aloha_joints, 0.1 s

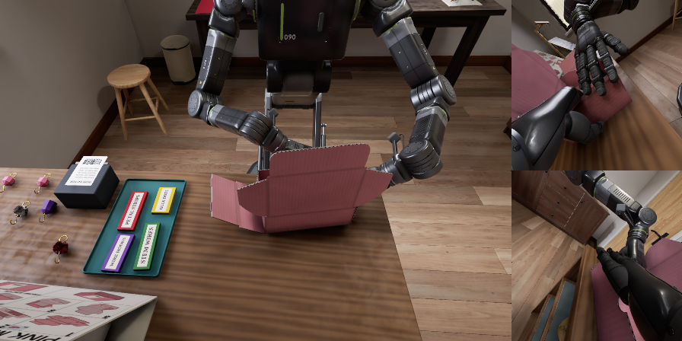R joints 34 20 -40 100 65 -66 -38, 430 23 807, 6 26 -96, 17 95 26, 33, tips 55 104 75, 27 147 93, 4 156 98, -17 151 89, -39 120 88. L joints 48 31 -44 75 93 -72 -66, 509 114 796, 1 -21 -98, -5 98 -21, 3, tips 15 -39 123, 21 -58 125, 4 -57 124, -12 -57 121, -27 -61 109. Torso joints 267. Base. Camera 1007 -70 1454, -67 -8 -74, -7 100 -4
[0.840, 0.540, -0.766, 1.317, 1.615, -1.253, -1.146, 0.04, 0.015, -0.039, 0.123, 0.021, -0.058, 0.125, 0.004, -0.057, 0.124, -0.012, -0.057, 0.121, -0.027, -0.061, 0.109, 0.585, 0.341, -0.691, 1.743, 1.135, -1.158, -0.656, 0.34, 0.055, 0.104, 0.075, 0.027, 0.147, 0.093, 0.004, 0.156, 0.098, -0.017, 0.151, 0.089, -0.039, 0.120, 0.088, 0.267, 0.000, 0.000, 0.000]

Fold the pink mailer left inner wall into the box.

[0.835, 0.540, -0.765, 1.312, 1.616, -1.251, -1.157, 0.00, 0.013, -0.058, 0.116, 0.020, -0.042, 0.119, 0.005, -0.045, 0.117, -0.013, -0.056, 0.120, -0.027, -0.061, 0.109, 0.593, 0.338, -0.711, 1.720, 1.108, -1.183, -0.639, 0.19, 0.055, 0.103, 0.075, 0.027, 0.144, 0.096, 0.004, 0.153, 0.101, -0.018, 0.143, 0.099, -0.040, 0.123, 0.085, 0.266, 0.000, 0.000, 0.000]
